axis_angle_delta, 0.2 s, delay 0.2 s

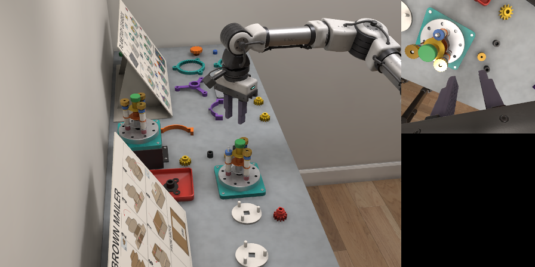R 673 -303 967, 0 0 -100, 64 -76 0, 34. Base. Camera 900 930 1740, -9 -83 -55, -99 12 -3

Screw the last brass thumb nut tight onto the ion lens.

position: 1.2 -2.7 -1.2; rotation: -0.02 0.00 1.00 15.5
base: 0.0 0.0 0.0
